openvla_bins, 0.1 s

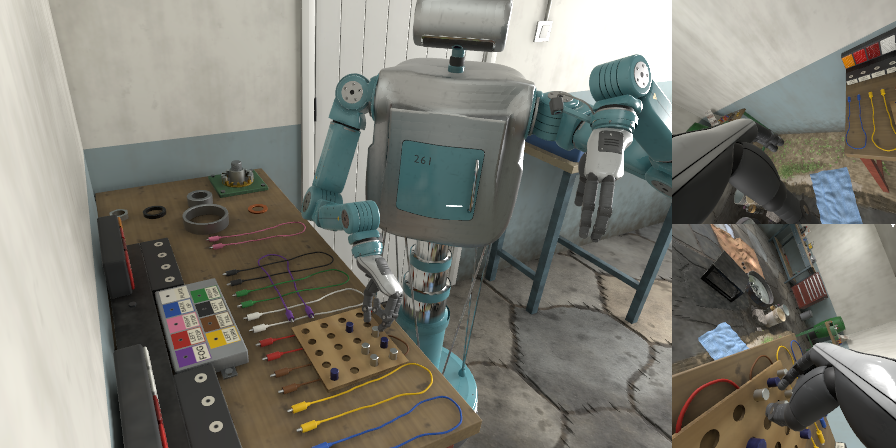R 82 204 1033, -26 94 23, 68 35 -64, 12, tips 15 27 124, 15 66 125, 7 43 74. L 403 -15 798, -3 87 49, 30 -46 84, 96, tips 15 12 123, 21 -106 124, 4 -106 125. Base. Camera 1578, 3 -87 -49

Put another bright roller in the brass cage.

129 131 131 128 128 128 34 128 128 128 128 128 128 128 128 128 128 128 128 128 128 128 255 128 128 128 128 128 128 128 128 128 128 128 128
